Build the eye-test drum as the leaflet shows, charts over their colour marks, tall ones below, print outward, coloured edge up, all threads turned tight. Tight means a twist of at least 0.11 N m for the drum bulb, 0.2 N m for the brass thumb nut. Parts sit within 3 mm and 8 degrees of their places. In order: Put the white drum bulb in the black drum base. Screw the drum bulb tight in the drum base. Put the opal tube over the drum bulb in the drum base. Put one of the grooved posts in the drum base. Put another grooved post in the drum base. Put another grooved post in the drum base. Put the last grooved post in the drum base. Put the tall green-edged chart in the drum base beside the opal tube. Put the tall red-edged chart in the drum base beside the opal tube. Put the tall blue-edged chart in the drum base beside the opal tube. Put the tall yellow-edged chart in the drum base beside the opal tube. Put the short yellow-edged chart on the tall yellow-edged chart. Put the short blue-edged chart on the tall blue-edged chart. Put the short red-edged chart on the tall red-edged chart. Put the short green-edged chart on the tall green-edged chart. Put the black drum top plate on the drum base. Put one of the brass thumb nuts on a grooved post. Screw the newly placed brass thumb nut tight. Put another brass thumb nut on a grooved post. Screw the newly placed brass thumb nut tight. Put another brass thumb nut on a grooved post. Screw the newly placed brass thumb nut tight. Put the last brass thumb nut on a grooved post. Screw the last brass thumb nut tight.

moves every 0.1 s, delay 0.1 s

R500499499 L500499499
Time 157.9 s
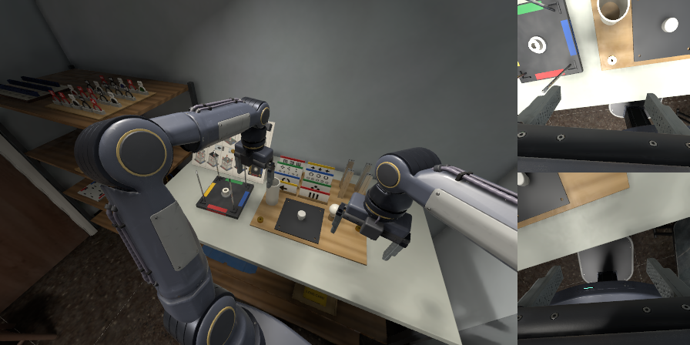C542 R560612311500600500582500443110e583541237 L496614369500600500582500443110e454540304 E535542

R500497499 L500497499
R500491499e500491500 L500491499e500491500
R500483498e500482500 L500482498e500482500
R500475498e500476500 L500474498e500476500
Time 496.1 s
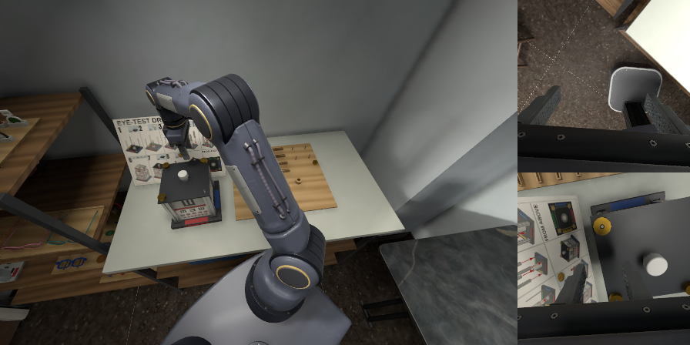C553 R438632375500600500514500401046e488548320 L363610259501600500574500568110e417537204 E458552

R562520516500468499500
R561520515500468500500
R561521515500469500500
R560520515500469500500
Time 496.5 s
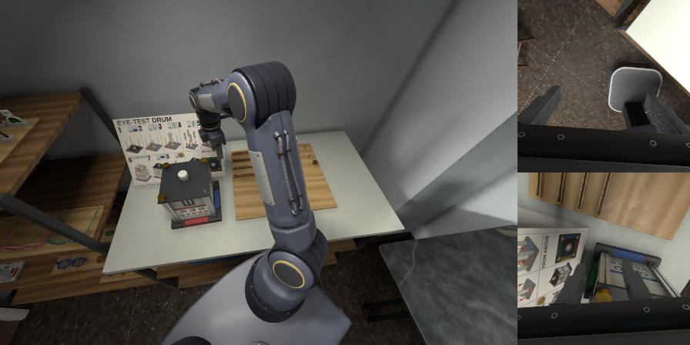C553 R463640382500600500555500416046e503544324 L363611259501600500574500568110e417537204 E458552

R560520516500469499500
R561520516500468500500
R561521515500468500500
R560520514500469500500
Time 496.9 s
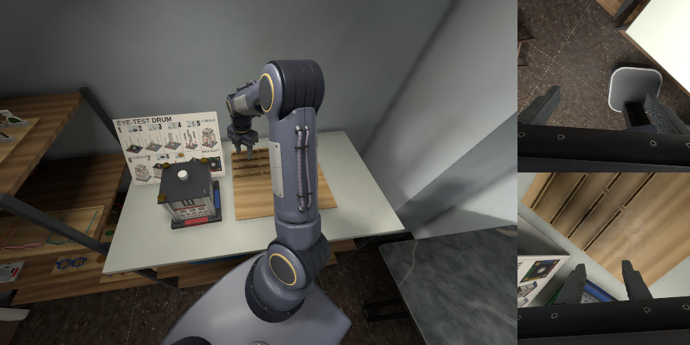C553 R488649388500600500585500448046e515546330 L363610259501600500574500568110e417537204 E458552

R559520515500469500500
R559520515501468500500
R560521515501468499500
R560521515500469499500
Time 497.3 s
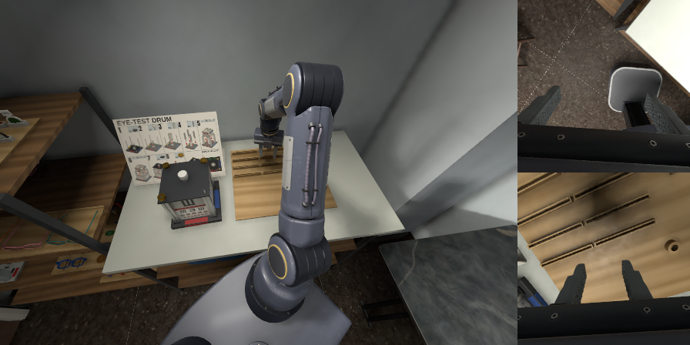C553 R513657395499600500600501491046e526550335 L363610259500600500574500568110e417537204 E458552

R562521515500468500500
R560521515500469500500
R560520515501472500500
R560521515501475500500
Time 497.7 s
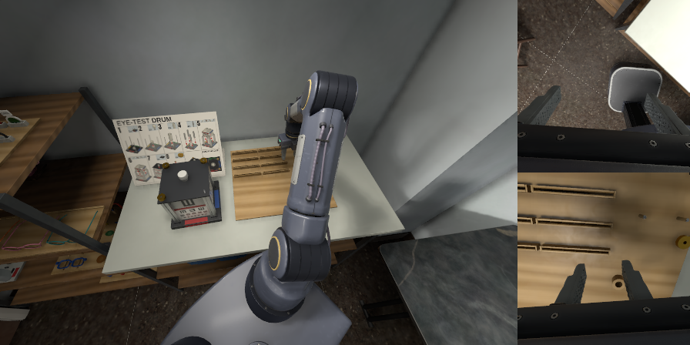C553 R537666401500600500594500534046e536557342 L363610259500600500574500568110e416537204 E458552

R558519514501482500500
R555518513500487499500
R545515511500492499500
R532511507
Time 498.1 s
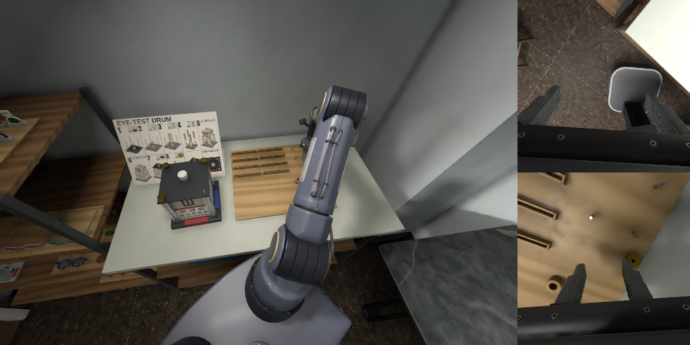C553 R561675408500600500581500559046e548568347 L363610259500600500574500568110e416537204 E458552

R518505503501499500500
hold
hold
R500499499
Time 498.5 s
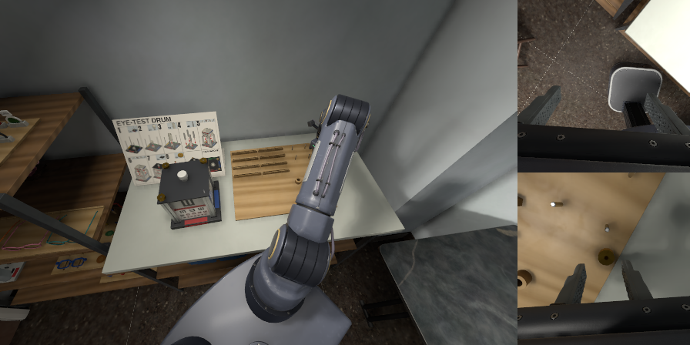C553 R570678410500600500579500562046e552574349 L363610259500600500574500568110e416537204 E458552

R500501499
R501509501
R502518502
R502523502
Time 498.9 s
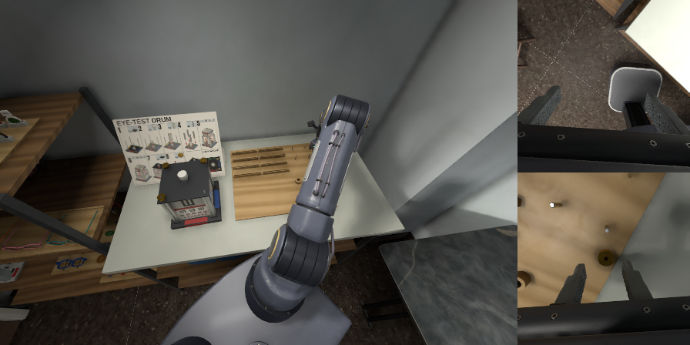C553 R570679410500600500579500562046e552575350 L363610259500600500574500568110e416537204 E458552

R501520501500500500468
R500512500
R500505499
hold
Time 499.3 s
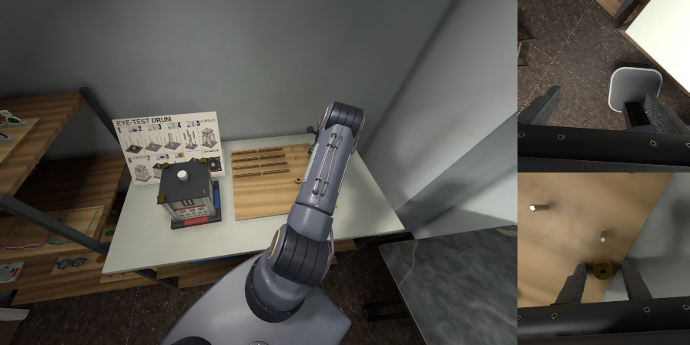C553 R570688411500600500579500561040e553581352 L363610259500600500574500568110e416537204 E458552

hold
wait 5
R499498498
hold
hold
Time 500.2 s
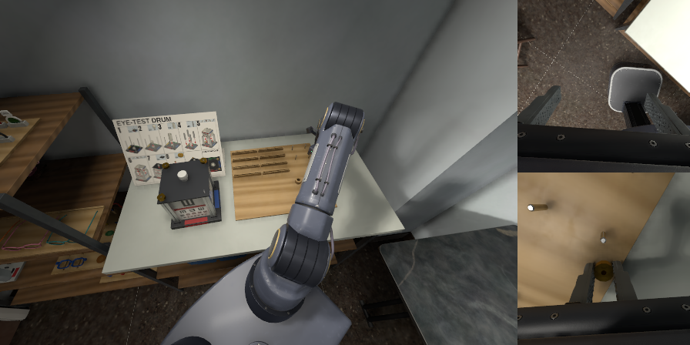C553 R570688411500600500579500562023e553581352 L363610259500600500574500568110e416537204 E458552

R499499499
hold
R499497499
R498486498
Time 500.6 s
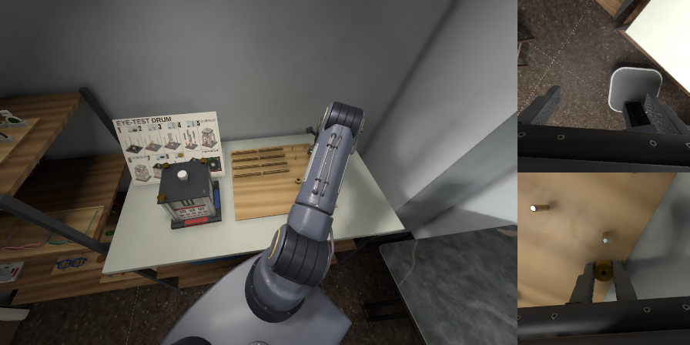C553 R570688411500600500579500562023e552580352 L363610259500600500574500568110e416537204 E458552

R494473495500498500500
R483464488500492500500
R470462480500485500500
R459465474500474500500
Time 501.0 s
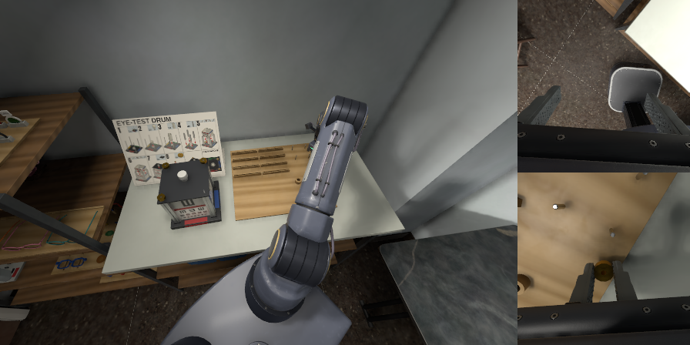C553 R567679409500600500576500565023e551573349 L363610259500600500574500568110e416537204 E458552

R453470470500465500500
R451475469500457500500
R452480470499455500500
R452481471499453500500
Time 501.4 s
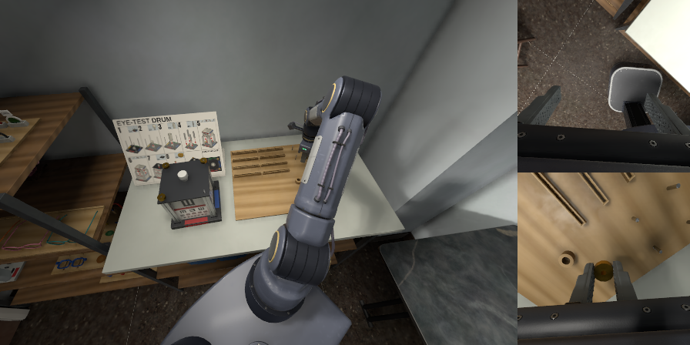C553 R549667398500600501540499592023e546557338 L363610259500600500574500568110e416537204 E458552

R454482471499454500500
R454482471500453500500
R453482470500453500500
R453482471500454500500
